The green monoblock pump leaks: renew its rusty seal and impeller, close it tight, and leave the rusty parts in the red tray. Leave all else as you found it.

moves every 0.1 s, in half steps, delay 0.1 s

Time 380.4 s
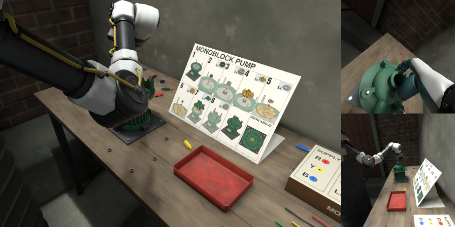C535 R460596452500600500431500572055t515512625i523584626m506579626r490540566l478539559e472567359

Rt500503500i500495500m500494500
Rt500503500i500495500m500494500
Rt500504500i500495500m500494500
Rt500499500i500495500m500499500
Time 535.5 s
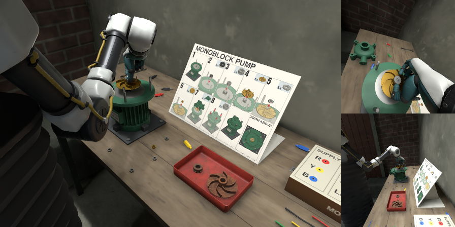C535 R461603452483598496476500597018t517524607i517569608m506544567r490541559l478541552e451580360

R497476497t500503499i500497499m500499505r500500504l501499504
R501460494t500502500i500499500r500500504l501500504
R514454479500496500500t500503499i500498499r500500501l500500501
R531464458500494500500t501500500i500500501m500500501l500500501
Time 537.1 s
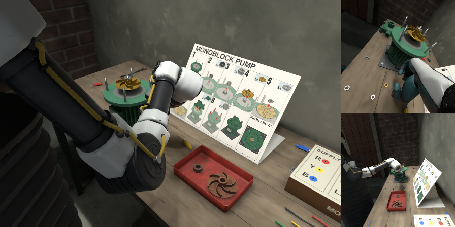C535 R486632417485598491445500584013t517528607i518567608m506544574r490540566l479539560e481581329

R492524498500494498500
hold
hold
R498496500
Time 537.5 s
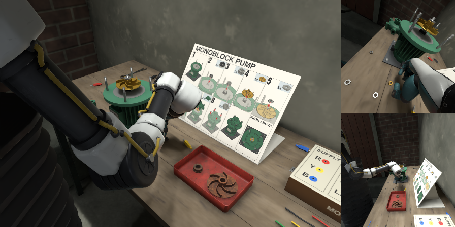C535 R485639416486598490441500581013t517528607i518567608m506544574r490540566l479539560e478582331

hold
hold
R500496502
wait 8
R493516496
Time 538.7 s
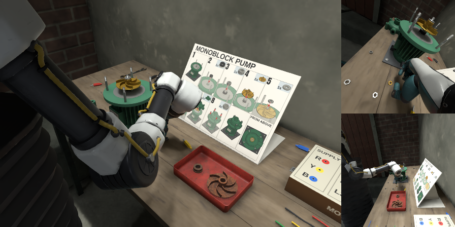C535 R485639417486598490441500581013t517528607i518567608m506544574r490540566l479539560e478582331

R487538493500502500500
R487550493
R493548496
R496538499
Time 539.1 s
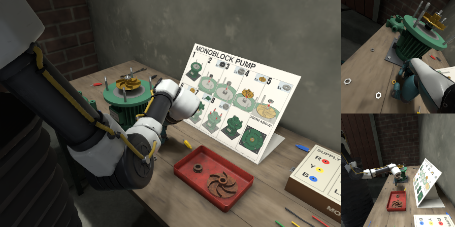C535 R483646416485598490442500581013t517528607i518567608m506544574r490540566l479539560e475583331

R498526500
R498512500
hold
hold
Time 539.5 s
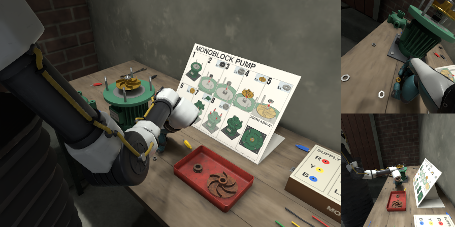C535 R483653416485598490442500581013t517528606i518567608m506544574r490540566l479539560e474584333

Rt500505500i500495500
hold
Ri500495500
Ri501495500
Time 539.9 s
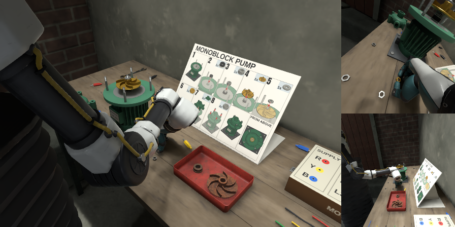C535 R483653415486598490442500581007t517532606i518563608m506544574r490540566l479539560e474584333

Rt500501500i501495500
Rt500502500i501495500
Rt500503500i500497500
Rt500500499i500498499
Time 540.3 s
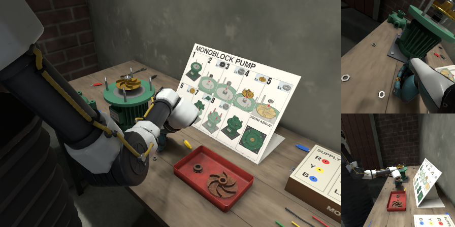C535 R483653415486598490442500581003t517533607i519558608m506544574r490540566l479539560e474584333

Rt501502498i501496497m500500498r500500498l500500498
Rt501505497i501494496m500500497r500500497l501500497
Ri501495497m500500497r500500497
Rt500506498i501494497m500500497r500500497l501501497
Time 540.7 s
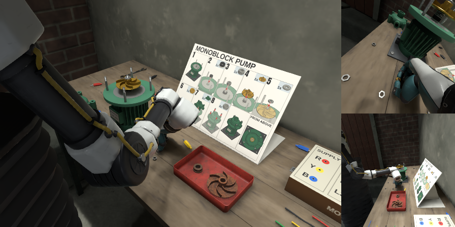C535 R483653415486598490442500581002t518534606i519557608m506544572r490540564l479539557e474584333

Rm500500497r500500497
Rm500500497r500500497l500500498
Ri501493497m500500497r500500497l500500498
R498492500
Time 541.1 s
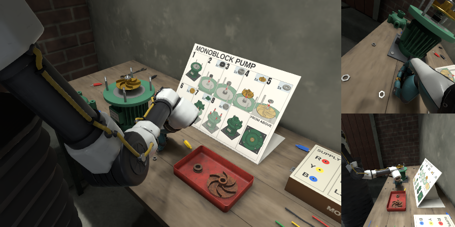C535 R483653415486598490442500581002t518534606i519558608m506544568r490540560l479540555e474584333

R500480500m500500497r500501497l500501498
R503458503498498500500
R507434506500494500500m500500497l500501498
R514414510500490500500
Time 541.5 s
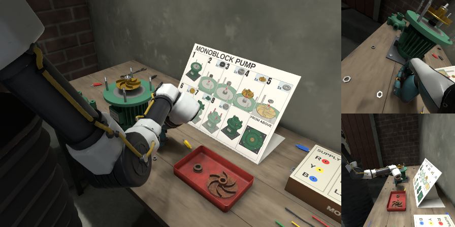C535 R484647416486598489441500581002t518534606i519557608m506544565r490541557l479541552e475583332

R521402514500486500500m500501498r500501499l500501499
R525398516500484500500
R526394519500484500500
R528396519500484502500r499502499
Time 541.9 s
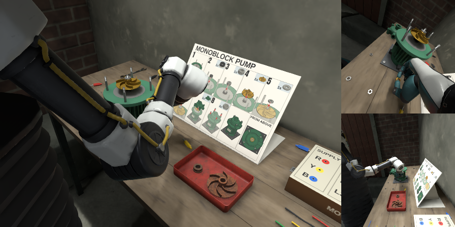C535 R489627419487599489433500574002t518534606i519557608m506545562r490542556l478542551e483579334

R530398520498486501500
R534398521498486500500
R537400524500484500500
R543404525500484500500
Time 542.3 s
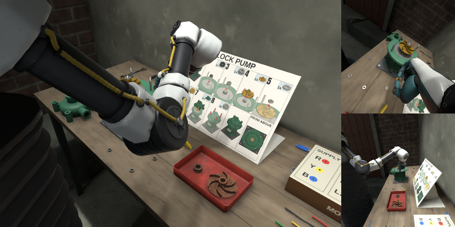C535 R496605423489598487425500566002t518534606i519557608m506545562r490543556l478542551e491572342

R549412529500484500500
R547432526500484500500
R542458523500486500500
R527482515498490500500
